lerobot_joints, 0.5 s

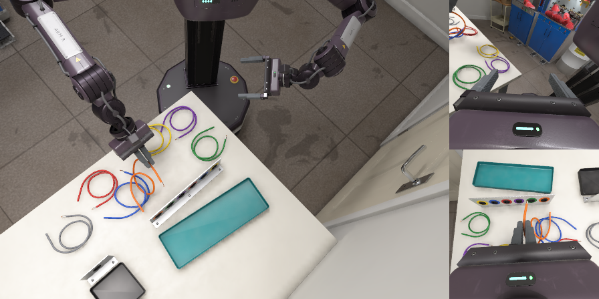R joints 109 71 -114 104 -46 5 -90, 578 -277 165, 48 34 -81, 59 -81 1, 5. L joints 29 59 -36 120 -64 35 -131, 336 54 178, -27 -90 -35, -95 21 21, 110. Torso joints 697. Camera 894 -195 1136, -31 14 -94, 17 98 9
{"right_j1.pos": 109.0, "right_j2.pos": 70.6, "right_j3.pos": -113.8, "right_j4.pos": 104.4, "right_j5.pos": -46.3, "right_j6.pos": 5.0, "right_j7.pos": -90.0, "right_grip.pos": 4, "left_j1.pos": 29.0, "left_j2.pos": 59.0, "left_j3.pos": -36.0, "left_j4.pos": 119.7, "left_j5.pos": -63.5, "left_j6.pos": 35.3, "left_j7.pos": -130.6, "left_grip.pos": 100, "t1.pos": 697.4}

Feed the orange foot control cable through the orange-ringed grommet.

{"right_j1.pos": 109.3, "right_j2.pos": 68.3, "right_j3.pos": -109.7, "right_j4.pos": 117.9, "right_j5.pos": -49.7, "right_j6.pos": -2.2, "right_j7.pos": -78.3, "right_grip.pos": 0, "left_j1.pos": 29.0, "left_j2.pos": 59.0, "left_j3.pos": -36.0, "left_j4.pos": 119.7, "left_j5.pos": -63.5, "left_j6.pos": 35.2, "left_j7.pos": -130.6, "left_grip.pos": 100, "t1.pos": 697.5}
